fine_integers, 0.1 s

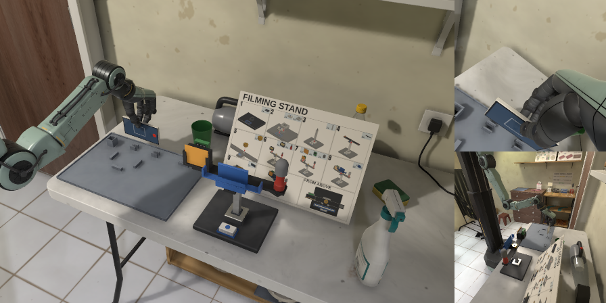R 706 6 137, 0 0 -100, 100 9 0, 3, tips 20 43 148, 31 65 150, 8 65 150, -13 49 71. Camera -86 -783 862, 68 39 -62, 51 -86 2
70551,615,13748,21193,23136,37,271,1956,4342,14795,3080,6538,14969,752,6507,14957,-1329,4932,7129

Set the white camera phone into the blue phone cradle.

70501,296,19093,21222,23167,-24,48,2249,6582,13948,2846,5451,14556,696,5393,14414,-1327,4999,6880
